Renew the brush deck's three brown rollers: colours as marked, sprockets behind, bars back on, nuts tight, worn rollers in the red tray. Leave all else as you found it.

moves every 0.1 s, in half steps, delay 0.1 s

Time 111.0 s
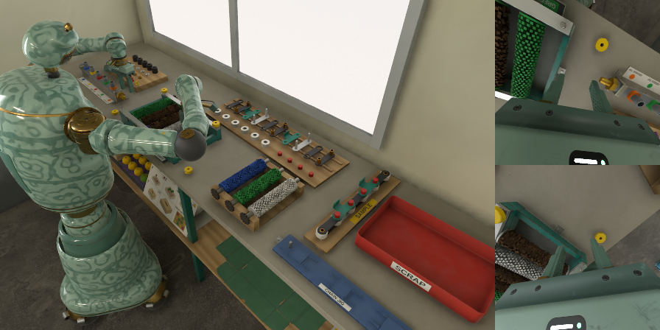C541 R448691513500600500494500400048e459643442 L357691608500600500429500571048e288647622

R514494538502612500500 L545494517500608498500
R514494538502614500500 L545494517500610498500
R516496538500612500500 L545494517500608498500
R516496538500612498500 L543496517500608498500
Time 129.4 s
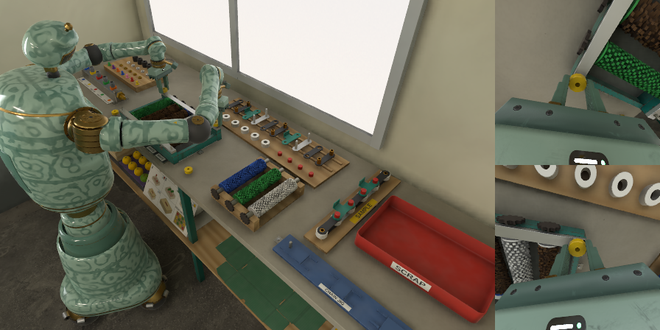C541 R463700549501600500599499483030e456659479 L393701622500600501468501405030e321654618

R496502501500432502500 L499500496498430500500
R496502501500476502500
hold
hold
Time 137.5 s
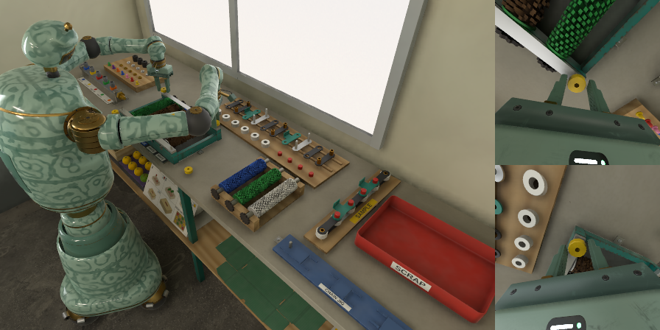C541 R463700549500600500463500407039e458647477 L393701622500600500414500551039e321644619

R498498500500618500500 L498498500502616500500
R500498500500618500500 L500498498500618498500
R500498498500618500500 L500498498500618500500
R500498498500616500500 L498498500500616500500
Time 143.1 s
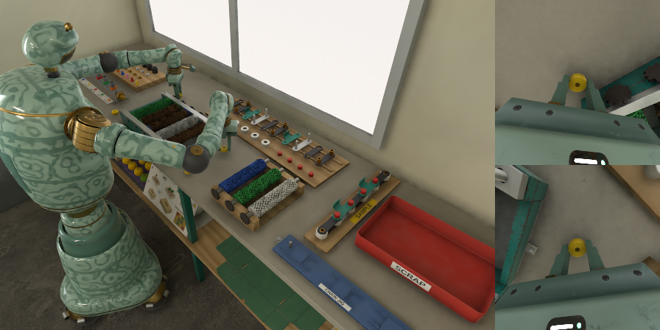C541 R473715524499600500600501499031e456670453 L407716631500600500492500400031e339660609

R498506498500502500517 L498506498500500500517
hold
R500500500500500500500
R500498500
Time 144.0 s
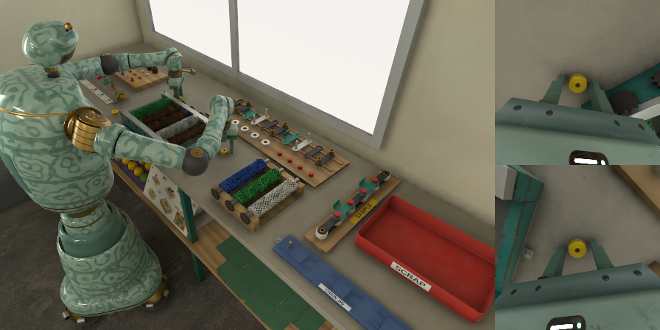C541 R473715524499600500600501498048e457669453 L408716631500600500492500400048e339659609

R502416498 L498424500
R502406498 L500412498500502500500
R500418500 L505414481500512500500
R500440500 L512428460500522500488
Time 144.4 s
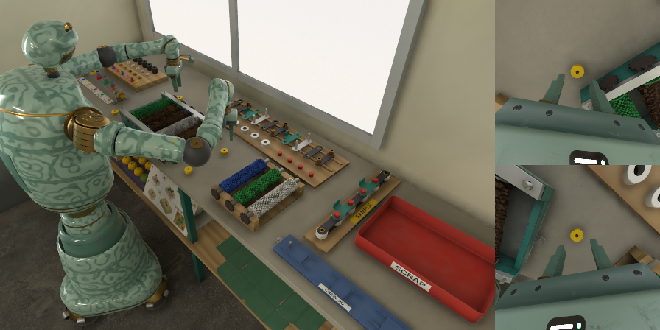C541 R473697523500600501600500498048e459659454 L408699630500600500488500401048e339649611

R500468498 L522460436500532500500
R500490498 L529488416500542500500
R500498500 L532500408500548500500
L530502410500548500500
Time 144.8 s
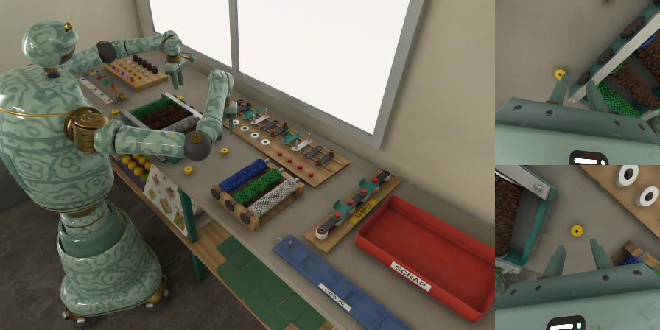C541 R473693523500600500600500498048e460656454 L414694613500600500459500409036e342646608

L530502410500546500500
L529502414500544500500e532506474
L523502429500536500500
L516500451498526500500
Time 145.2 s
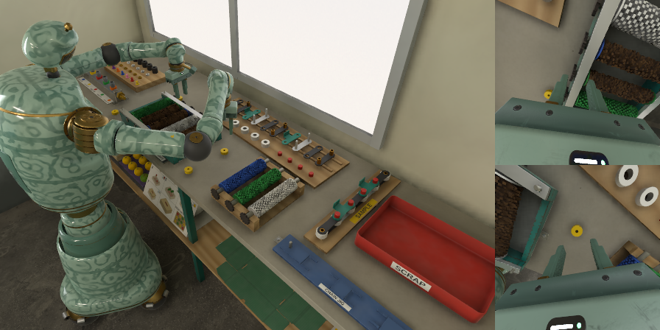C541 R473693523500600500600500498048e460656454 L420694595500600501432500427036e349647603

L508498474498514500500
hold
hold
hold
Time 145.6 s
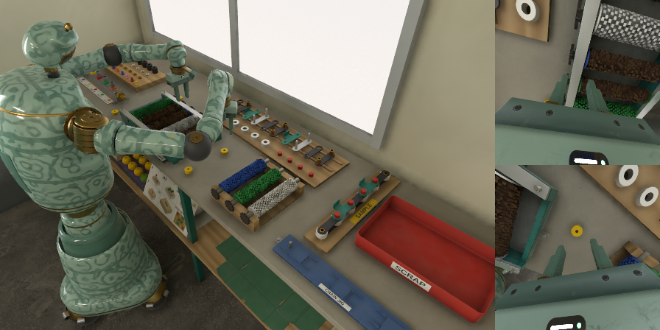C541 R473693523500600500600500498048e460656454 L422694592500600500427500431036e351647602

hold
L500522502500498500500
L503544504500496498500
L502550502
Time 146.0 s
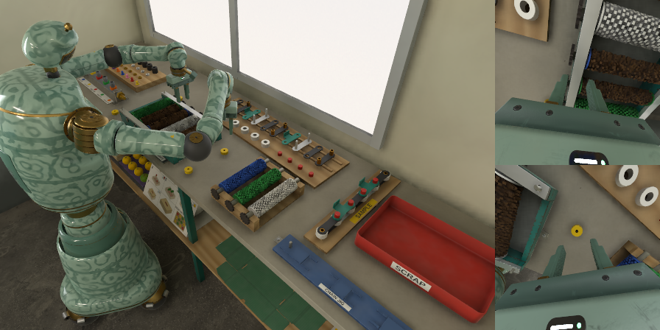C541 R473693523500600500600500498048e460656454 L422699593500600500428500430036e351650602

L500540500
L498522500
L498506500
hold
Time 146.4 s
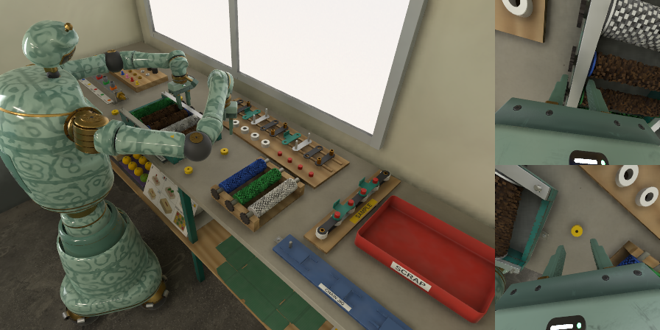C541 R473693523500600500600500498048e460656454 L422705593500600500429500430036e350654602

L500500498502500500464
hold
L500498500500500500500
hold
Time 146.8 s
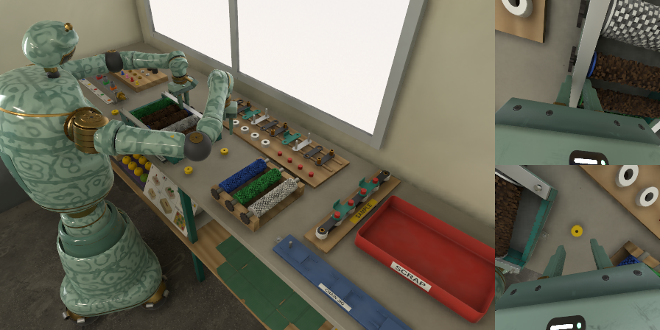C541 R473693523500600500600500498048e460656454 L422705593500600500429500430021e351654601

hold
hold
L500488500
L500476500
L500464500
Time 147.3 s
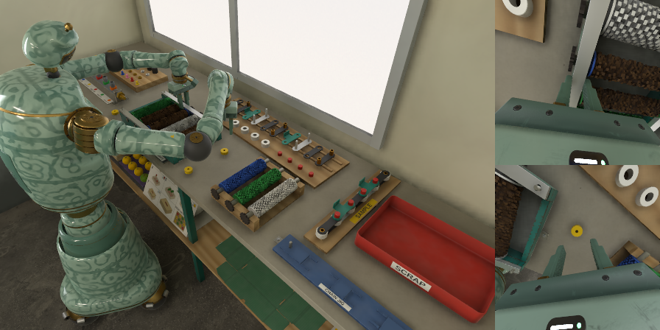C541 R473693523500600500600500498048e460656454 L422703593500600500429500430022e351652601

L502456498
L502450498
L502452498
L500468498
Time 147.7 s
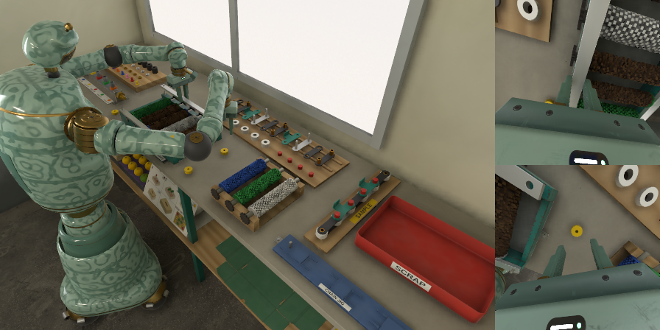C541 R473693523500600500600500498048e460656454 L423694593500600500429501430022e351646601

hold
hold
hold
L491498518498514500500
L480498540498528500500
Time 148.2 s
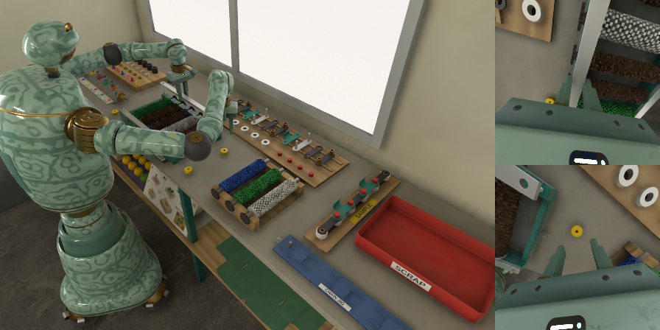C541 R473693523500600500600500498048e460656454 L422693593500600500428500431022e351645602

L473498559498538498500
L468498568500546498500
L467496572502550500500
L467496570502550500500
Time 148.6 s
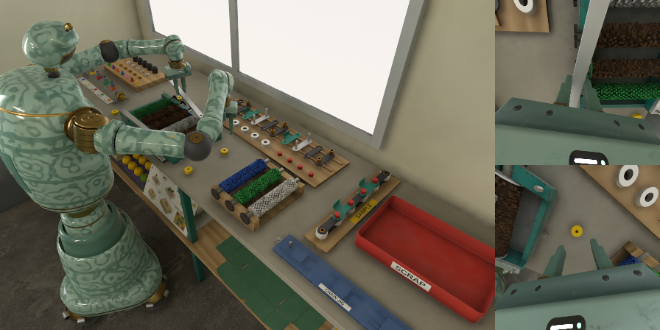C541 R473693523500600500600500498048e460656454 L416693606500600499409500458022e344643607

L467496572500548500500
L467498572500548500500
L467498572500550498500
L467496572500550498500
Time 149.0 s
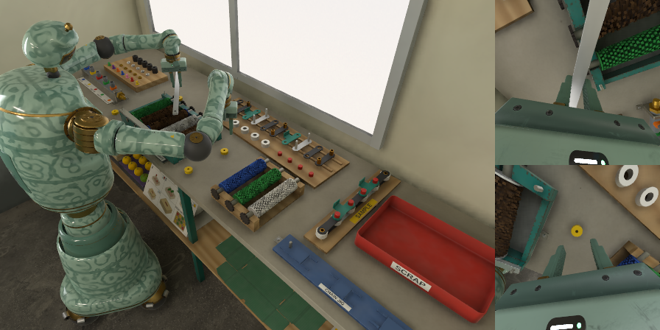C541 R473693523500600500600500498048e460656454 L409693622500600500400500496022e337641611

L467496572500550500500
L467498572502550500500
L467498572502550498500
L467500570500548498500
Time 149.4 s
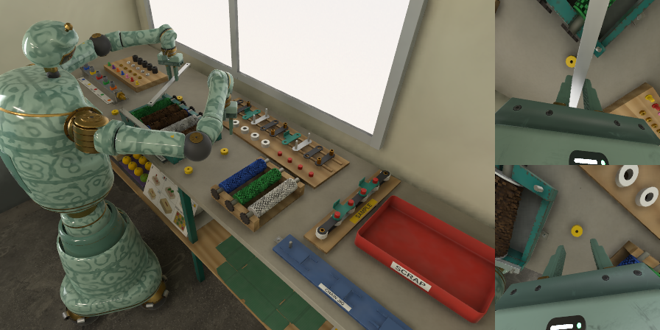C541 R473693523500600500600500498048e460656454 L402693638500600500406500534022e334640613

L470516566500546500500
L476536554502538500500
L487560531502522500500
L495576509
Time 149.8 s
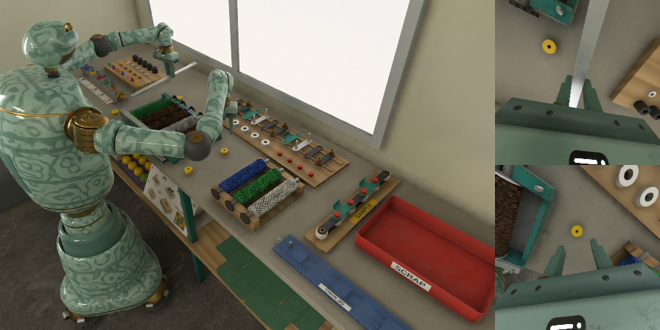C541 R473693523500600500600500498048e460656454 L396699652500600500422500562022e335644613

L500580498
L499572496
L499554496
L499532496
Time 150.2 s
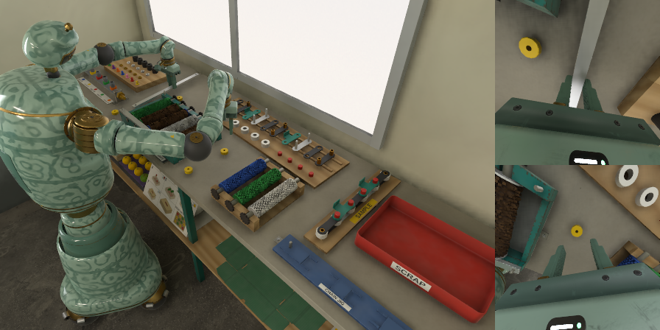C541 R473693523500600500600500498048e460656454 L396716652500600500422500563022e337653612

L498514498
L498504498500502500516
hold
hold
